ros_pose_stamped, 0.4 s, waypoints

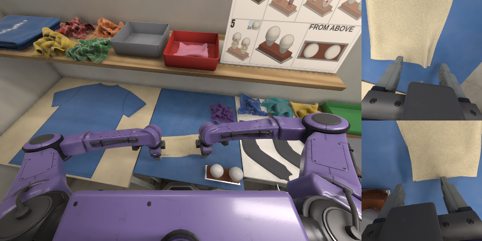R 346 -121 37, 0 0 -100, 100 7 0, 70. L 335 122 37, 0 0 -100, -100 -7 0, 70. Base. Head 0 57. Camera 120 0 695, 54 0 -84, 0 -100 0
right_pose: {position: {x: 0.3464, y: -0.1211, z: 0.0366}, orientation: {x: 0.680, y: 0.733, z: -0.001, w: 0.002}}
right_gripper: {position: 0.0703}
left_pose: {position: {x: 0.3354, y: 0.1224, z: 0.0368}, orientation: {x: 0.733, y: -0.680, z: 0.001, w: 0.001}}
left_gripper: {position: 0.0700}
base: {forward: 0.0000, left: 0.0000, turn_left: 0.000}
head: {pan: 0.000, tilt: 1.001}

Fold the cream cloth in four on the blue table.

right_pose: {position: {x: 0.3465, y: -0.1211, z: 0.0524}, orientation: {x: 0.680, y: 0.733, z: -0.001, w: 0.002}}
left_pose: {position: {x: 0.3346, y: 0.1224, z: 0.0527}, orientation: {x: 0.733, y: -0.680, z: 0.000, w: 0.001}}
head: {pan: 0.002, tilt: 1.002}
